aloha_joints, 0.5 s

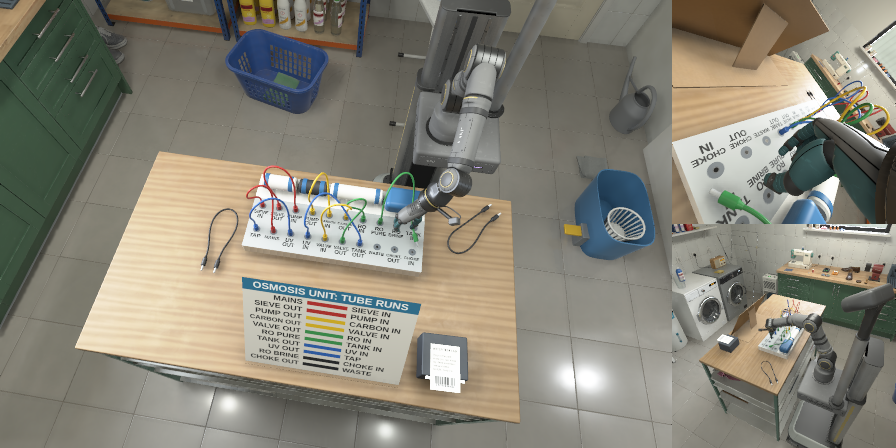R joints 0 20 -7 99 -38 52 87, 513 -130 129, 0 3 -100, 32 -95 -3, 17, tips 12 19 105, 13 60 105, 6 36 62. Torso joints 564. Base. Camera 1065 -273 1191, -45 -5 -89, -14 99 2
[-0.001, 0.349, -0.120, 1.726, -0.668, 0.899, 1.524, 0.21, 0.012, 0.019, 0.105, 0.013, 0.060, 0.105, 0.006, 0.036, 0.062, 0.564, 0.000, 0.000, 0.000]

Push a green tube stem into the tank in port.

[-0.071, 0.061, -0.194, 2.214, -1.061, 0.398, 2.073, 0.21, 0.013, 0.018, 0.104, 0.013, 0.061, 0.105, 0.006, 0.036, 0.062, 0.564, 0.000, 0.000, 0.000]
